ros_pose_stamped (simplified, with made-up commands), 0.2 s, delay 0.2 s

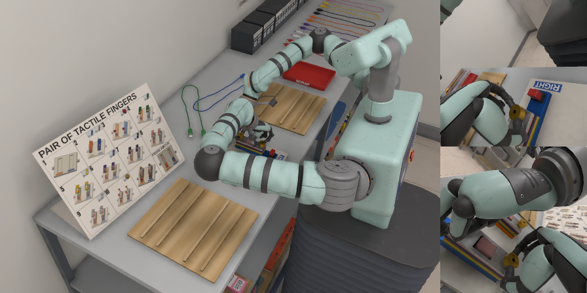R 474 -47 906, 0 0 -100, 14 99 0, 9, tips 12 24 91, 15 53 92, 5 38 53. L 392 -51 905, 0 0 -100, 45 90 0, 9, tips 13 -24 91, 16 -53 92, 6 -37 53. Base. Camera 11 926 1847, 36 -64 -68, -87 -50 1
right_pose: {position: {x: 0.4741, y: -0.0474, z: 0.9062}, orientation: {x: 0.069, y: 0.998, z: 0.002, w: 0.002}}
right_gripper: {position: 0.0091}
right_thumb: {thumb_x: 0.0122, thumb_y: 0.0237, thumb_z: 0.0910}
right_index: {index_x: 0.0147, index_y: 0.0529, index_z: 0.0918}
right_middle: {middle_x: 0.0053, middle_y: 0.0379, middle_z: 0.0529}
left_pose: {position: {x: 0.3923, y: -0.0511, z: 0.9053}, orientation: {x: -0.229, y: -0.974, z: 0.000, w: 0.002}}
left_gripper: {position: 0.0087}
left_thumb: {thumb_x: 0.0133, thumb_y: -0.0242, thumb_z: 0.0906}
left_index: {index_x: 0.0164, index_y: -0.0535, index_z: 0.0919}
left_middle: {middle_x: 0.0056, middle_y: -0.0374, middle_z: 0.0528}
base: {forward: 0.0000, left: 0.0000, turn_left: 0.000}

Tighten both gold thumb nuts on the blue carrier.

right_pose: {position: {x: 0.4730, y: -0.0460, z: 0.9057}, orientation: {x: 0.098, y: 0.995, z: 0.003, w: 0.001}}
right_gripper: {position: 0.0090}
right_thumb: {thumb_x: 0.0123, thumb_y: 0.0226, thumb_z: 0.0909}
right_index: {index_x: 0.0147, index_y: 0.0539, index_z: 0.0918}
right_middle: {middle_x: 0.0053, middle_y: 0.0379, middle_z: 0.0528}
left_pose: {position: {x: 0.3907, y: -0.0511, z: 0.9048}, orientation: {x: -0.255, y: -0.967, z: -0.003, w: -0.001}}
left_gripper: {position: 0.0086}
left_thumb: {thumb_x: 0.0132, thumb_y: -0.0231, thumb_z: 0.0907}
left_index: {index_x: 0.0160, index_y: -0.0544, index_z: 0.0918}
left_middle: {middle_x: 0.0056, middle_y: -0.0374, middle_z: 0.0527}
base: {forward: 0.0000, left: 0.0002, turn_left: 0.000}
